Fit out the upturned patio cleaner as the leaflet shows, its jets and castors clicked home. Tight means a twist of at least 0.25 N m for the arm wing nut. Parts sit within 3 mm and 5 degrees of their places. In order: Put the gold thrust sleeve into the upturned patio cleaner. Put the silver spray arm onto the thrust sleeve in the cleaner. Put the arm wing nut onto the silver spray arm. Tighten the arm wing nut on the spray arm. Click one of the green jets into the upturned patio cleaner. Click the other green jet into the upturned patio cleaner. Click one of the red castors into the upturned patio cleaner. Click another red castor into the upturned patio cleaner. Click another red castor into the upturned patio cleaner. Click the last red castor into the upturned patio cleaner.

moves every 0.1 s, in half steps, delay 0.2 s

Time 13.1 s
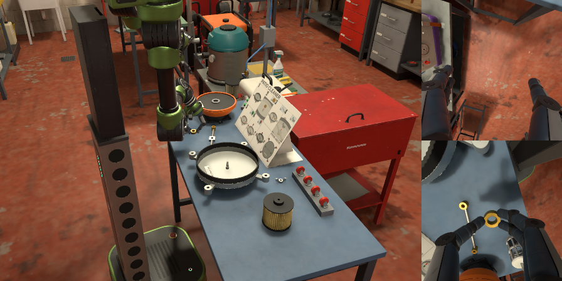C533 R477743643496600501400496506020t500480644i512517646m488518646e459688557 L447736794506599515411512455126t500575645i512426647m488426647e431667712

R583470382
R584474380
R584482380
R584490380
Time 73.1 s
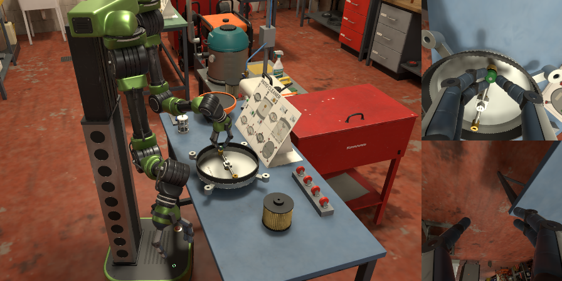C533 R469732455522596481574497567075t500454645i512545647m488546646e435714548 L508747616495600496589506545011t500515645i512485647m488489646e436715668

L500510502
L500510502
L498512502
L498514502
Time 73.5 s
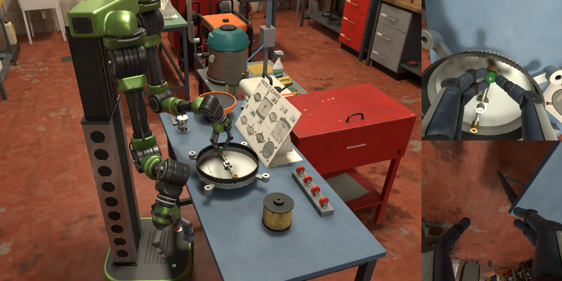C533 R469732455522596480574497567075t500454645i512545647m488546646e435714548 L508749616496600496589506545011t500514645i512484647m488489646e436716668

L498518502
L498520502
L498522502
L498524502t500484493i500516495m500512495
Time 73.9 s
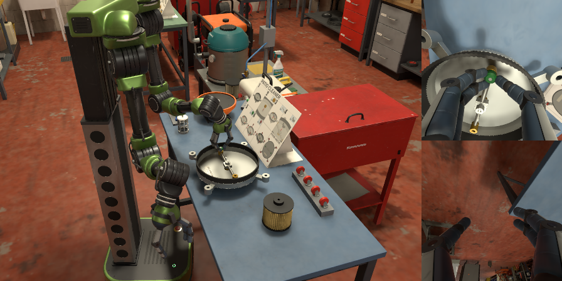C533 R469732455522596480574497567075t500454645i512545647m488546646e435714548 L508749616496600496589506545010t500514645i512484647m488489646e436715668

L500500502
L498498502
hold
hold
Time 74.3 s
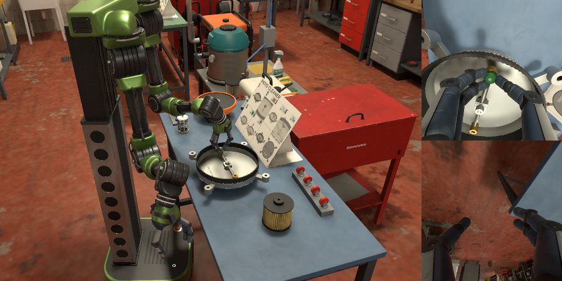C533 R469732455522596480574497567075t500454645i512545647m488546646e435714548 L508750616496600496589506545010t500514644i512484646m488489646e436715668

hold
hold
L498500502
L498498502
L498496502
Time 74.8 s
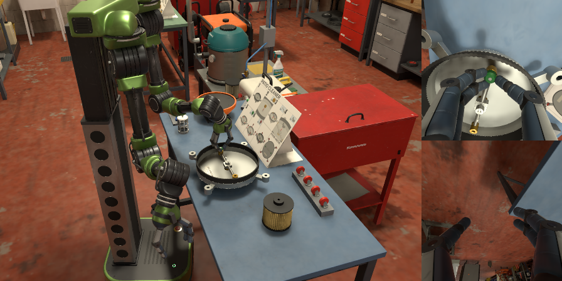C533 R469732455522596480574497567075t500454645i512545647m488546646e435714548 L508749616495600496589506545010t500514644i512484647m488489646e436716668

L498494502
Lt500489496i500513496m500508497
hold
Lt500487495i500514495m500509496
Lt500485494i500515495m500511496
Lt500483493i500516494m500512495
hold
Lt500492497i500508498m500506498
L498498502t500501500i500501500m500500499
Lt500502500i500499500m500498500
L498498502t500503500i500497500m500497500
L498486504t500503500i500496500m500496500
L499466508t500507500i500493499m500490500
L506450527500498500500i500495499
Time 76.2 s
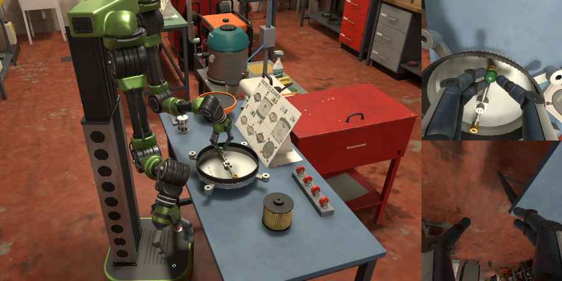C533 R469732455522596480574497567075t500454645i512545647m488546646e435714548 L508749616496600496589506545015t500517645i512482648m488487646e436716668

L515442558500496498500i500497499
L524446592500494500500
L530452617502492500500i500501500
L535460631502492500500
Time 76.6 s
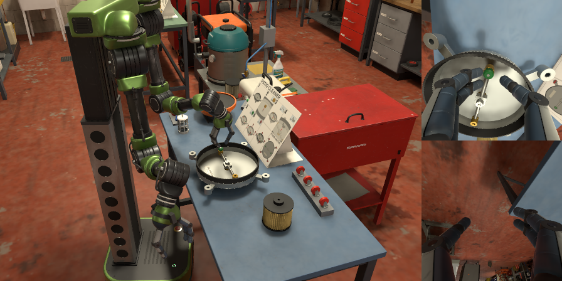C533 R469732455522596481574497567075t500454645i512545647m488546646e435714548 L509743619496600496589506546029t500523645i512476647m488478646e436715668

L536466638502492500500
L536470640502492500500
L536474640502490498500
L538478640502490498500
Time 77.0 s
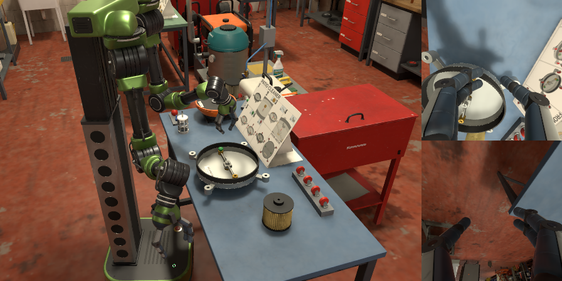C533 R469732455522596481574497567075t500454645i512545647m488546646e435714548 L515736638496600496587506550030t500524645i512477647m488477647e435716672

L538480642502490498500
L538484642502490500500
L538486644502490500500
L538488644502490498500
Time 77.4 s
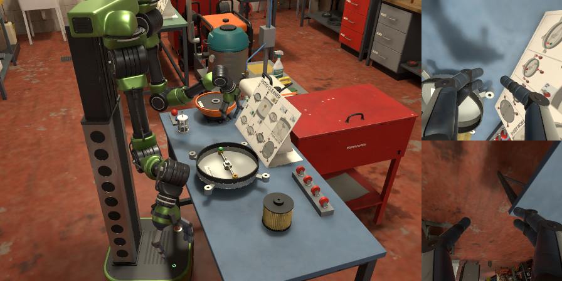C533 R469732455522596481574497567075t500454645i512545647m488546646e435714548 L521732660496600496584506554029t500524645i512477647m488477647e436716675

L538490644502492498500
L538492642502492498500
L538494642502492500500
L538498642502490500500
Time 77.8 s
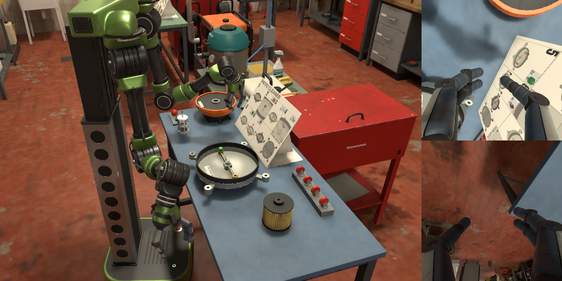C533 R469732455522596481574497567075t500454645i512545647m488546646e435714548 L528730682496600496581506558029t500524645i512477647m488477647e440715678

L540500644502490498500
L540502644502490498500
L538506642502490498500
L538510642502490498500
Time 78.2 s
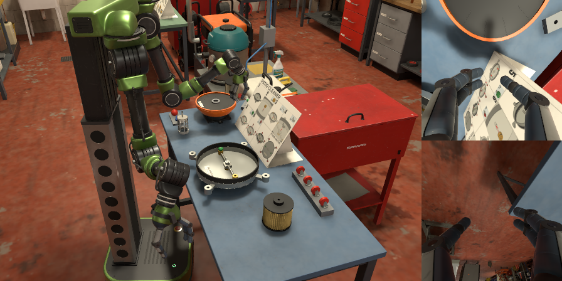C533 R469732455522596481574497567075t500454645i512545647m488546646e435714548 L534730705496600496578506562029t500524645i512477647m488477647e448714682

L538514640500490500500
L538518640500492498500
L538524640502492498500
L536532638502492498500
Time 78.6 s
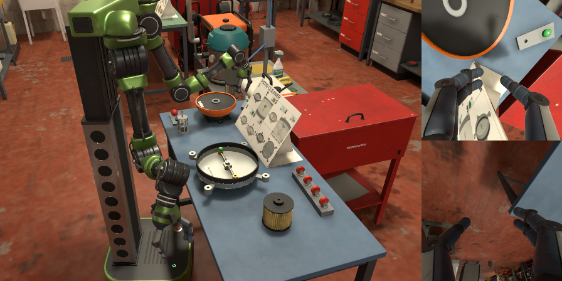C533 R469732455522596481574497567075t500454645i512545647m488546646e435714548 L541731727497600496574505567029t500524645i512477647m488477647e456711690

L536540636502490498500
L533550625502492498500
L529560611502492498500
L522568588
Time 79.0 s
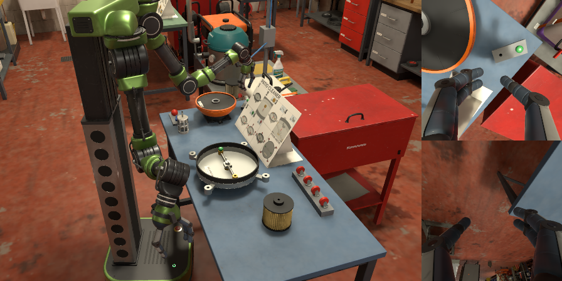C533 R469732455522596480574497567075t500454645i512545647m488546646e435714548 L547736749497600496571505570029t500524645i512477647m488477647e464706700

L517570564502496500500
L510566541
L506556523502498498500
L501542510
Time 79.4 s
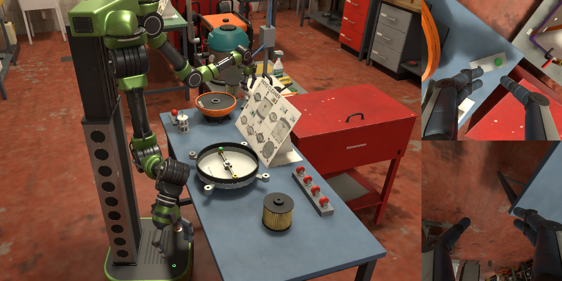C533 R469732455522596480574497567075t500454645i512545647m488546646e435714548 L552746765497600496569505572029t500524645i512477647m488477647e470700708

hold
hold
hold
L500500500500500500500
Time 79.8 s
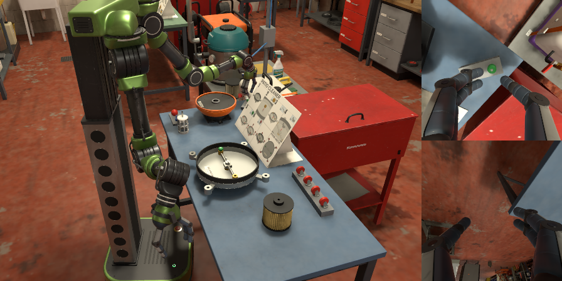C533 R469732455522596480574497567075t500454645i512545647m488546646e435714548 L553754768497600496568505573029t500524645i512477647m488477647e470699709

hold
hold
hold
hold
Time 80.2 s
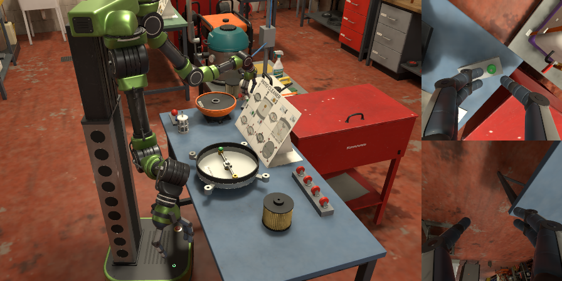C533 R469732455522596480574497567075t500454645i512545647m488546646e435714548 L553754768497600496568504573029t500524645i512477647m488477647e471699709

hold
hold
L496498498
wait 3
L498514498
L498528498
L498544496
